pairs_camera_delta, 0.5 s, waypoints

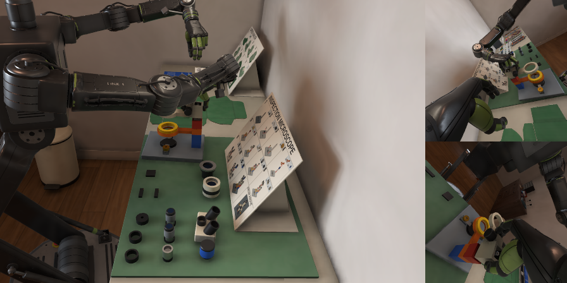R -69 -126 1263, -7 59 80, -100 -9 -2, 57, tips 15 10 124, 24 81 125, 7 81 126, -10 43 56, -22 42 51. L -77 -351 1399, 1 92 39, -39 -36 85, 51, tips 15 -14 124, 24 -80 125, 6 -80 125, -10 -41 66, -21 -39 59. Base. Camera 778, 6 -84 -54

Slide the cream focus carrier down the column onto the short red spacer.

R: position x=-1 y=+10 z=+7 rotation rx=+0.1 ry=+0.0 rz=+0.1 grip=-15 thumb thumb_x=+1 thumb_y=+28 thumb_z=-5 index index_x=-1 index_y=-13 index_z=-1 middle middle_x=-1 middle_y=-14 middle_z=-4 ring ring_x=+0 ring_y=-1 ring_z=+0 little little_x=+1 little_y=-1 little_z=+0 | L: position x=+0 y=+0 z=+0 rotation rx=+0.1 ry=+0.0 rz=+0.0 grip=+1 thumb thumb_x=+0 thumb_y=+0 thumb_z=+0 index index_x=+0 index_y=+0 index_z=+0 middle middle_x=+0 middle_y=+0 middle_z=+0 ring ring_x=+0 ring_y=+0 ring_z=+0 little little_x=+1 little_y=+0 little_z=+0 | base forward=+0 left=+0 turn_left=+0.0
